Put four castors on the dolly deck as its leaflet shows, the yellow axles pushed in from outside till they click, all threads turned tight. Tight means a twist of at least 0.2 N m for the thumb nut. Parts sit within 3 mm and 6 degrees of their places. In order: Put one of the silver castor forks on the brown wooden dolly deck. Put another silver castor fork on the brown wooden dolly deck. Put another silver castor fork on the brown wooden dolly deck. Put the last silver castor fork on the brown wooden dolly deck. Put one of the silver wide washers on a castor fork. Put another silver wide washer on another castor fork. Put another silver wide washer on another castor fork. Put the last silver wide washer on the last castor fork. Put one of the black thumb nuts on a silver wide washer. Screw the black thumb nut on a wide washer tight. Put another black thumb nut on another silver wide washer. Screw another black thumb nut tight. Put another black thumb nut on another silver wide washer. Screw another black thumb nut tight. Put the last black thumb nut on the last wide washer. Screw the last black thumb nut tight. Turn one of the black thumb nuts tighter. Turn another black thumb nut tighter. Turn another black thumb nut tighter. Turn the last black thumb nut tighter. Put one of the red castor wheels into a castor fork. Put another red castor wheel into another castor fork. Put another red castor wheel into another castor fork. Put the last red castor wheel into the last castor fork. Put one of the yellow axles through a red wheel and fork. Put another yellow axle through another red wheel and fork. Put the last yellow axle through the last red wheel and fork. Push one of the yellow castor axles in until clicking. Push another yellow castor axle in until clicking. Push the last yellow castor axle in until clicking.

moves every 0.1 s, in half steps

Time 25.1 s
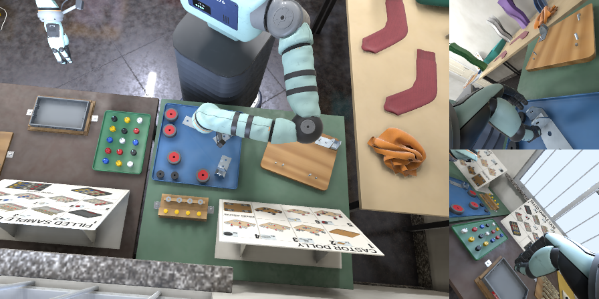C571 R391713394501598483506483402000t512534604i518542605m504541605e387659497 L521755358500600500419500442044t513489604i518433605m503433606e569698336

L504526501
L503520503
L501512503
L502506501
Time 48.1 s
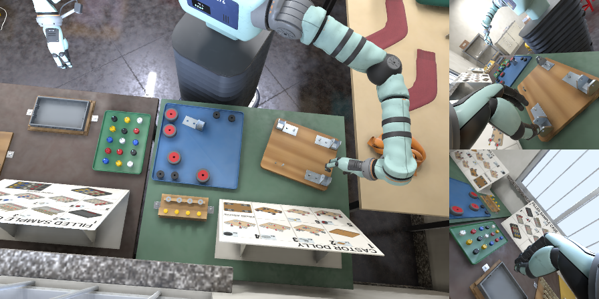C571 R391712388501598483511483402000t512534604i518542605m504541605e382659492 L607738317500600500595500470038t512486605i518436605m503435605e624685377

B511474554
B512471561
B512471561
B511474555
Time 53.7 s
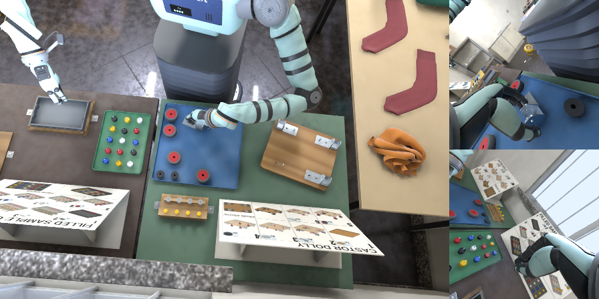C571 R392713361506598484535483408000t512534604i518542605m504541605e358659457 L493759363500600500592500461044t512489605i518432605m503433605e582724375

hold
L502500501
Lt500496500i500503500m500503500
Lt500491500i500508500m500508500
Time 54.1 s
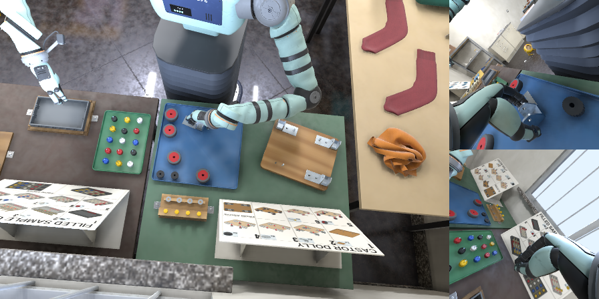C571 R392713361506598484535483408000t512534604i518542605m504541605e358659457 L493760363500600500592500461043t512488605i518433605m503433605e582724376

Lt500488500i500512500m500512500
Lt501496500i500502500m500501500
Lt501491498i500505499m500502499
Lt501486496i499508498m500504498
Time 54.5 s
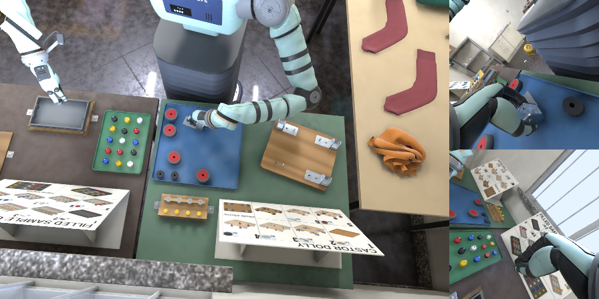C571 R392713361506598484535483408000t512534604i518542605m504541605e358659457 L493760363500600500592500461027t513479605i518440605m503440605e582724376

Lt501484495i499511497m501507498
Lt501486496
hold
Li500510498m500505499
hold
L501492503
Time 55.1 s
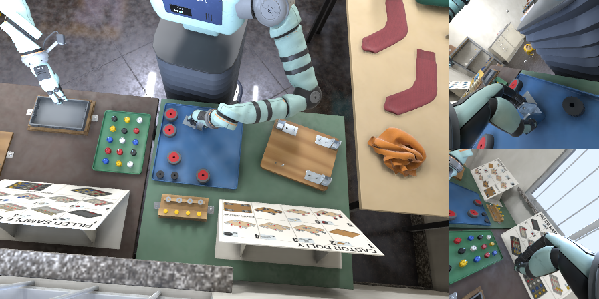C571 R392713361506598484535483408000t512534604i518542605m504541605e358659457 L493760363500600500592500461023t513477604i518442605m504442605e582724376

L501472503
L502450501
L502430501
L501422503e501462470
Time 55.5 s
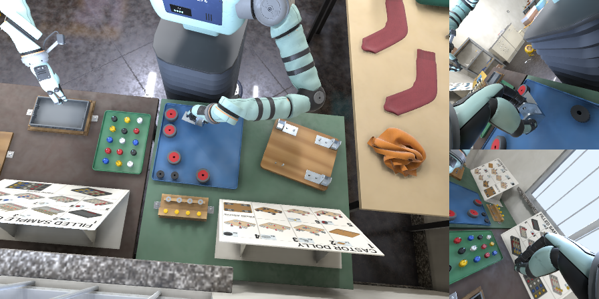C571 R392713361506598484535483408000t512534604i518542605m504541605e358659457 L494748363500600499592500461023t513477604i518442605m504441605e583718372

L501428503
L502440501
L502464501
hold
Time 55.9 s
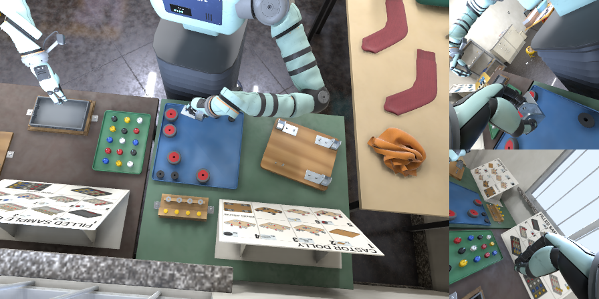C571 R392713361506598484535483408000t512534604i518542605m504541605e358659457 L494738363500600500592500461023t513477604i518442605m504441605e583712367

hold
hold
B499500503
B497498513
B494496527
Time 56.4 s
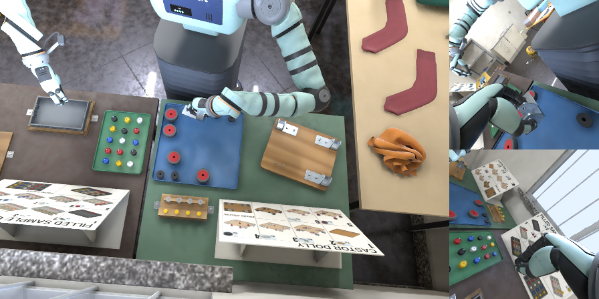C571 R394713359506598484537483409000t512534604i518542605m504541605e357659455 L495738363500600500593500463023t513477604i518442605m504441605e584711369

B492495540
B489494551
B487492560
B486491567
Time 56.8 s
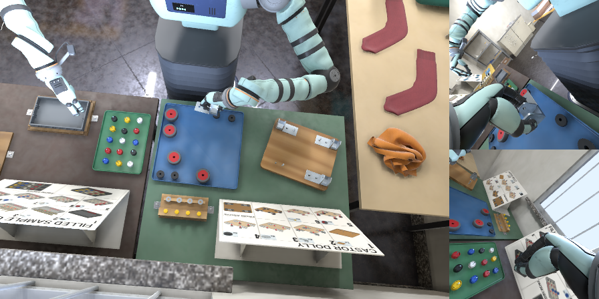C571 R408713351509598485550483415000t512534604i518542605m504541605e357659440 L507738370500600500597500477023t513477604i518442605m504441605e595711389

L499496502 B485491571
B484490572
B485490570
B486492564
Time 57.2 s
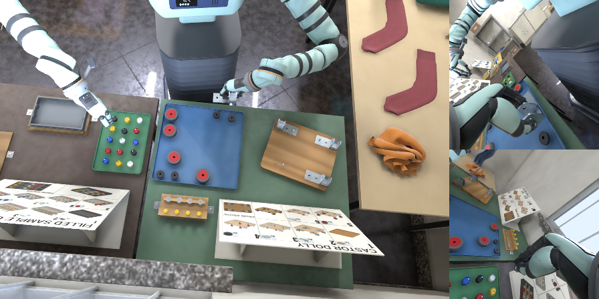C571 R430712342512598487567483428000t512534604i518542605m504541605e361659418 L523738383500600500600500499023t513477604i518442605m504441605e604711420

B488493556
B490494546
B493496534
B496497521
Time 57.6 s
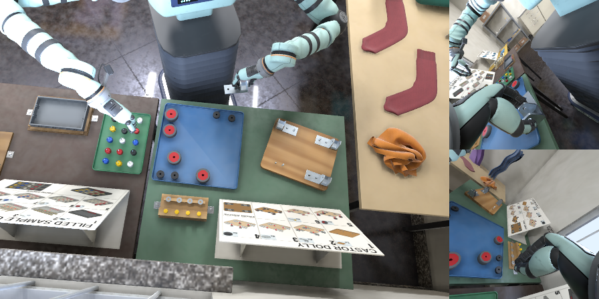C571 R445713339514598489577483439000t512534604i518542605m504541605e367659404 L531738393500600500599500513023t513477604i518442605m504442605e606712441

hold
hold
hold
hold
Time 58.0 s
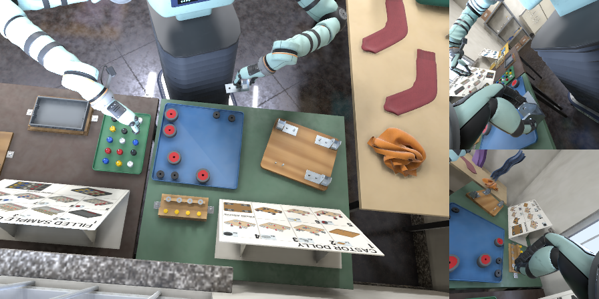C571 R447713338514598489578483440000t512534604i518542605m504541605e367659403 L532738393500600500599500515023t513477604i518442605m504442605e606711443

L506498491500486500500
L509498478500468500500
L512500468500458500500
L515500461500452500500
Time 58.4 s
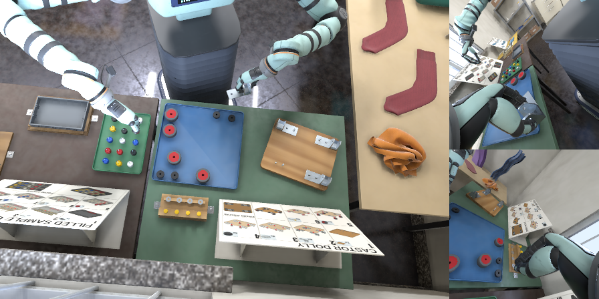C571 R447713339514598489578483440000t512534604i518542605m504541605e367659403 L534738389500600500594500535023t513477604i518442605m504441605e607712444

L517500457498446499500
L517500457498444499500e492514499
L516500459497444501500
L514502458498444499500
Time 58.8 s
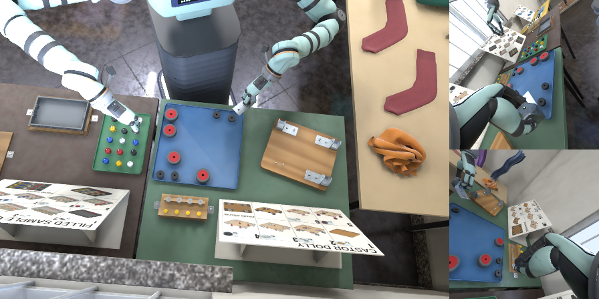C571 R447713339514598489578483440000t512534604i518542605m504541605e367659403 L537739378500600500571500570023t513477604i518442605m504442605e605713443

L515502456498444499500t502486496
L518500455498444499500
L517500457500444500500
L517500457500444500500e472514472
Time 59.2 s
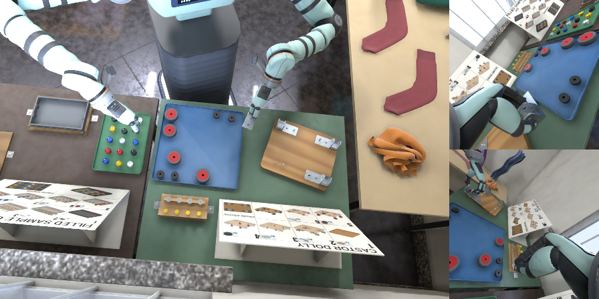C571 R447713339514598489578483440000t512534604i518542605m504541605e367659403 L541740368500600501536499593023t513477604i518442605m504442605e602714439

L515500456498444499500
L515500456498444499500
L515500456498444499500
L517500457499444497500
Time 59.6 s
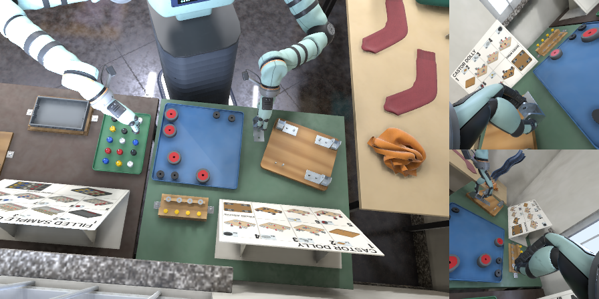C571 R447713339514598489578483440000t512534604i518542605m504541605e367659403 L544741358499600500493500600023t513477604i518442605m504442605e595717431

L517502457499444497500
L515500456498444499500
L515500456498444499500
L516502459499444497500
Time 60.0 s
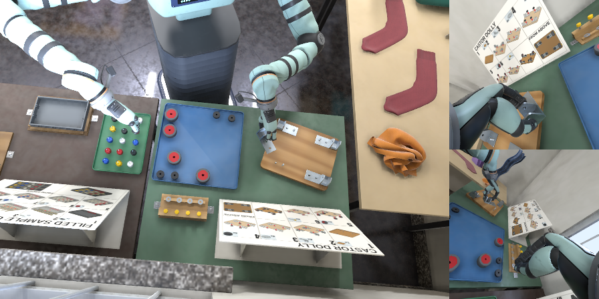C571 R447713339514598489578483440000t512534604i518542605m504541605e367659403 L548742348499600500452499588023t513477604i518442605m504442605e585718423

L516504459499446497500
L514506458498446499500
L515512461500444500500
L514514465500446500500
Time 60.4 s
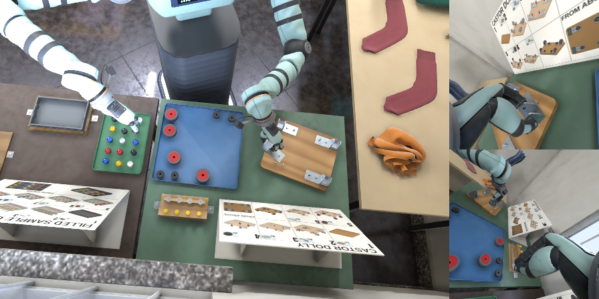C571 R447713339514598489578483440000t512534604i518542605m504541605e367659403 L551744338499600501420499560023t513477604i518442605m504442605e572717414

L511516472499456497500
L508518480499464497500
L508520484498478499500
L508520486498492499500
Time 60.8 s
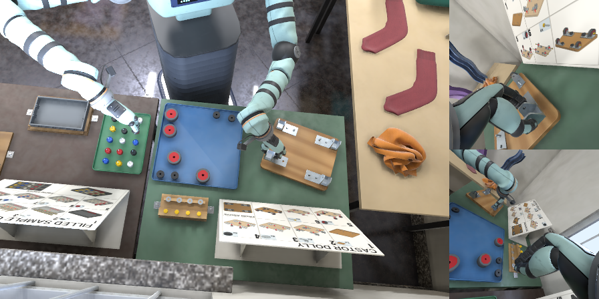C571 R447713338514598489578483440000t512534604i518542605m504541605e367659403 L553749332500600500407499536023t513477604i518442605m504442605e563714409

L505510493
hold
L501496503
hold
hold
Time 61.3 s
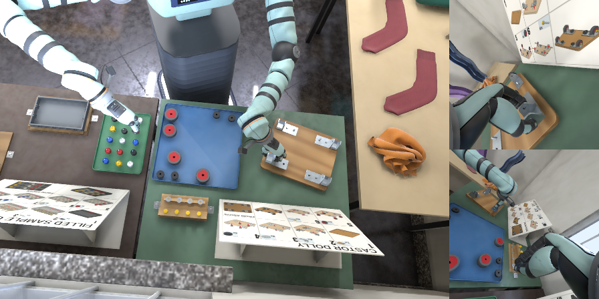C571 R447713339514598489578483440000t512534604i518542605m504541605e367659403 L554751330500600500407500536023t513477604i518442605m504442605e563713408

L500498504499502497500
L500498506498504495500
L500500506
L500504504
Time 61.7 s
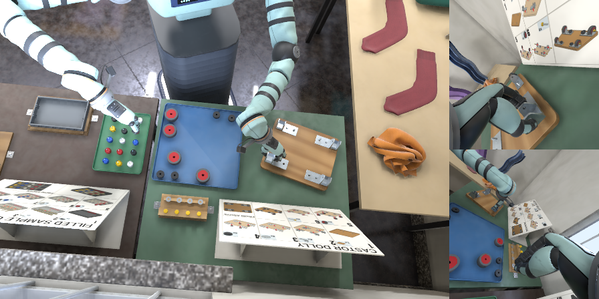C571 R447713339514598489578483440000t512534604i518542605m504541605e367659403 L554751331502600499407503537023t513477604i518442605m504442605e563714409

L500508504
L501508503t501487497m500505498e501494496
L501502503
hold
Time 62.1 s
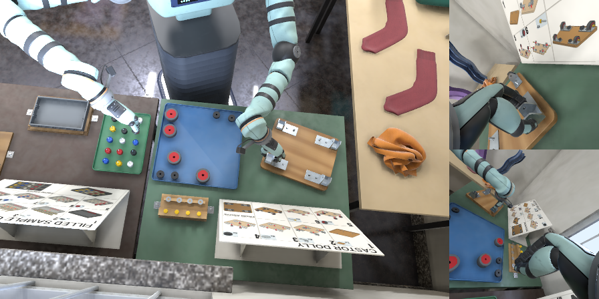C571 R447713338514598489578483440000t512534604i518542605m504541605e367659403 L554753331503600499407503537023t513478604i518442605m503442605e563714408

hold
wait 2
L500496504
hold
L500494504
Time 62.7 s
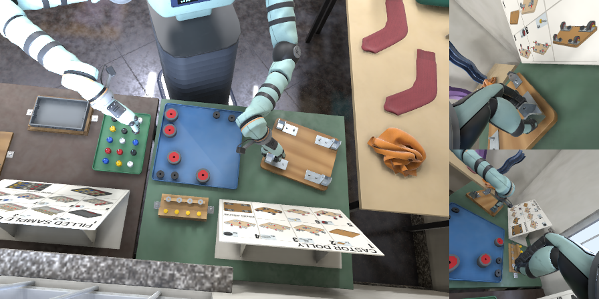C571 R447713338514598489578483440000t512534604i518542605m504541605e367659403 L554753331502600499407503537023t513477604i518442605m503442605e564714409

hold
hold
L500502504
L500506504
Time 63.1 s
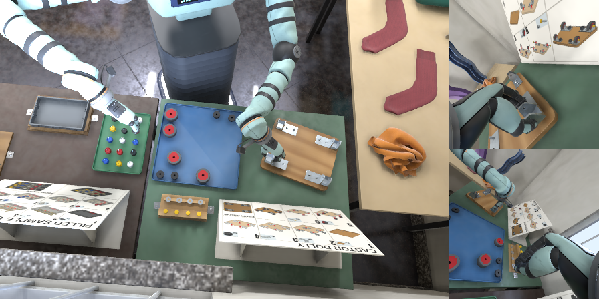C571 R447713339514598489578483440000t512534604i518542605m504541605e367659403 L554753331502600499407503537023t513477604i518442605m503442605e564714409

L501508503
L501510503
L501508503
L501504503t500490497i500507498m500504499
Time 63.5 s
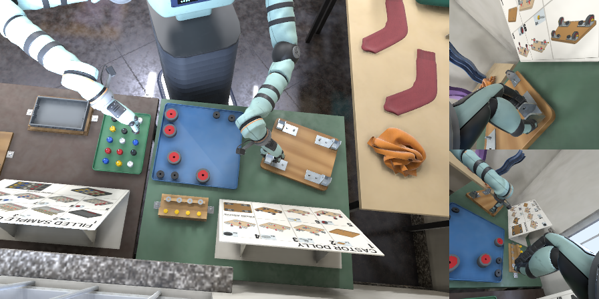C571 R447713339514598489578483440000t512534604i518542605m504541605e367659403 L554756331502600499407503537023t513477604i518442605m503442605e563714409

L500500504t500497499i500502499m500501499
Lt500501500i500499500m500499500
Lt500501500i500499500m500499500
Lt500502500i500498500m500498500
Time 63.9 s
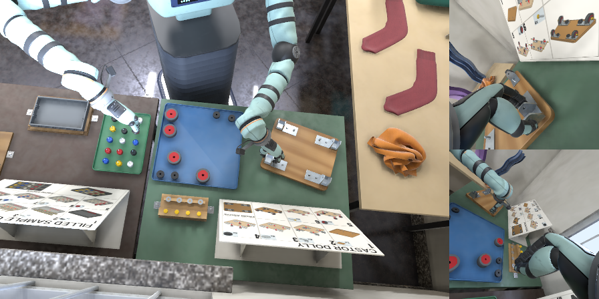C571 R447713339514598489578483440000t512534604i518542605m504541605e367659403 L554757331502600499407503537027t513479604i518440605m503440605e563714409

Lt500502500i500498500m500498500
Lt500507500i500495500m500495500
Lt500506500m500495500
Lm500497500
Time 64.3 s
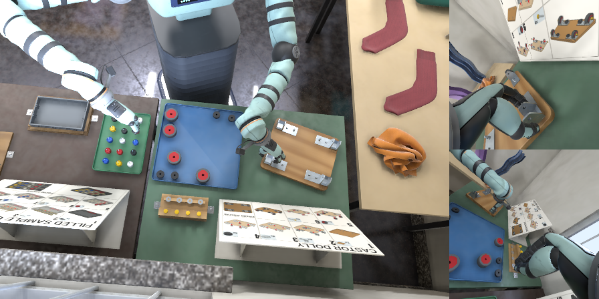C571 R447713339514598489578483440000t512534604i518542605m504541605e367659403 L554757331502600499407503537037t513485604i518436605m503435605e563714409

hold
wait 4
L501494503
L501476503
L501456503
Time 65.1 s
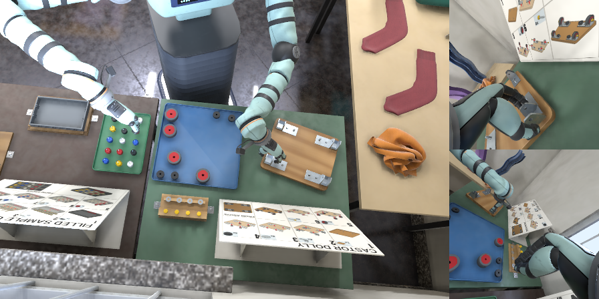C571 R447713339514598489578483440000t512534604i518542605m504541605e367659403 L554755331502600499407503537038t513486604i518435605m503435605e563714409

L501440503
L500430504
L501434503e500482489
L501446503e498482488
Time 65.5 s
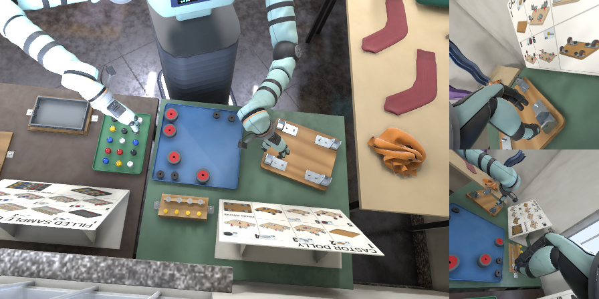C571 R447713339514598489578483440000t512534604i518542605m504541605e367659403 L554741331502600499407502537038t513486604i518435605m503435605e564712407

L501468503e497488492
hold
hold
hold
hold
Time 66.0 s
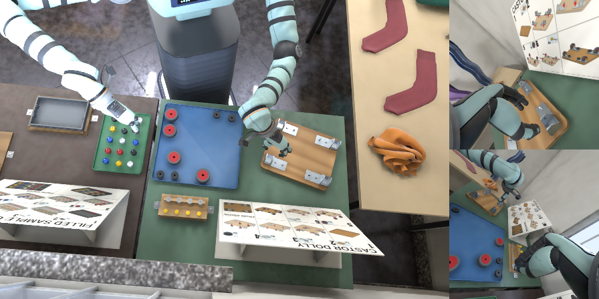C571 R447713339514598489578483440000t512534604i518542605m504541605e367659403 L554738331502600499407502537038t513486604i518435605m503435605e563711407

B502501493
B505503480
B508504466
B511505453
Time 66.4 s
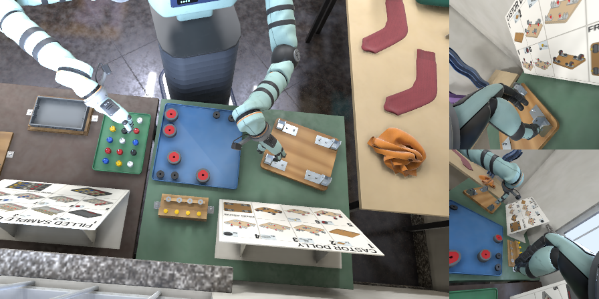C571 R440712340513598488574483435000t512534604i518542605m504541605e365659408 L547737326502600499410503543038t513486604i518435605m503435605e561711401

B514507443
B516508436
B517508431
B517508428
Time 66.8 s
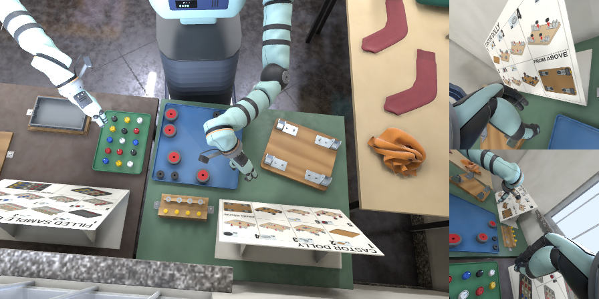C571 R421713344511598486560483422000t512534604i518542605m504541605e360659427 L523738310502600499420502559038t513486604i518435605m503435605e550711381

B517508430
B516507435
B514506442
B511506452
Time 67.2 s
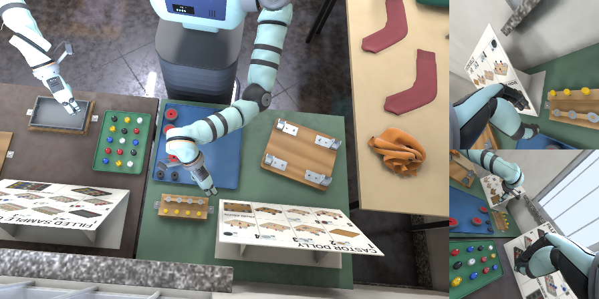C571 R401713354508598484543483412000t512534604i518542605m504541605e358659447 L494738300502600498433503574038t513486604i518435605m503435605e535711364

B509505464
B506503478
hold
hold
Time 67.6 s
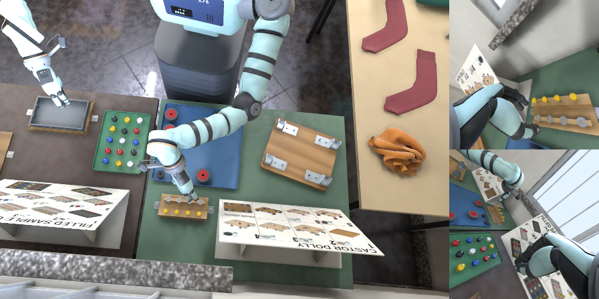C571 R394713358507598484537483409000t512534604i518542605m504541605e358658454 L483738297502600498439502579038t513486604i518435605m503435605e529711358

hold
hold
hold
hold
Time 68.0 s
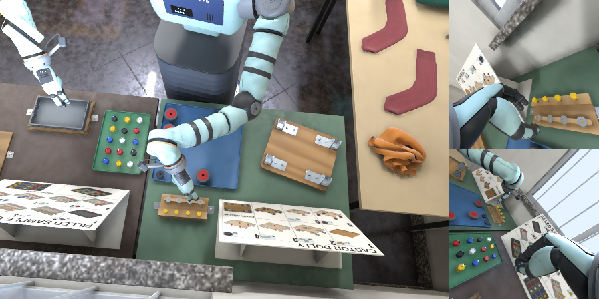C571 R394713358507598484537483409000t512534604i518542605m504541605e358659454 L483738298502600498439503579038t513486604i518435605m503435605e529711358

Lt500501500i500499500m500501500
Lt500507501i499492501m500509497
Lt500516501i497484501m501521483
Lt500521499i496481499m502526467
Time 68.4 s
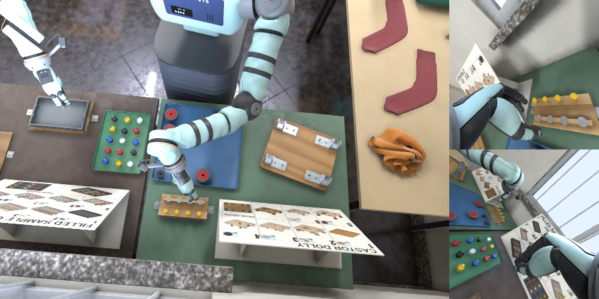C571 R394713358507598484537483409000t512534604i518542605m504541605e358659454 L483738298502600498439503579044t513493605i517427606m504445600e530711358

Lt500518498i496484498m502518463
Lm501508478
hold
Lm500500496
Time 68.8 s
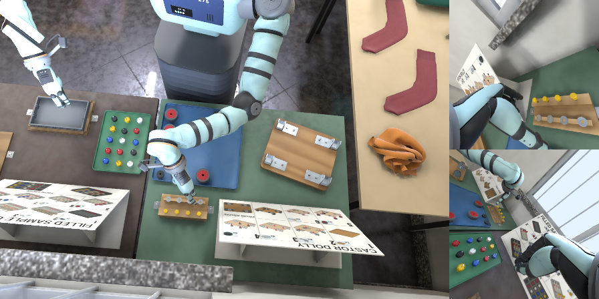C571 R394713358507598484537483409000t512534604i518542605m504541605e358659454 L483738298502600498439503579060t513510603i513412604m505464565e530711358

hold
Li500501500
L504500501500510500500t500494501i500506501
L506504500500524500500t500491500i499511494
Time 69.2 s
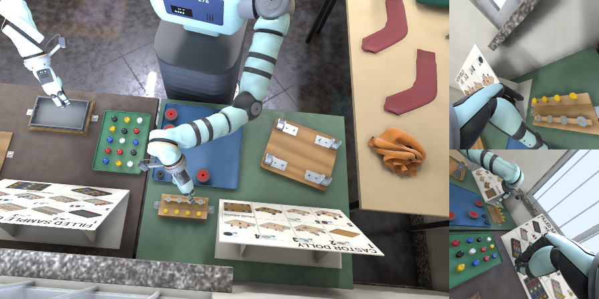C571 R394713358507598484537483409000t512534604i518542605m504541605e358659454 L483738298502600498441503581057t513509604i513417606m505463562e531711358

L511508500500536500500t500488495i500510491
L511512500501546503500t500487488i500507488
L512514498501554503500t500489487i500507489
L512514498502556501500t500489491i500510494
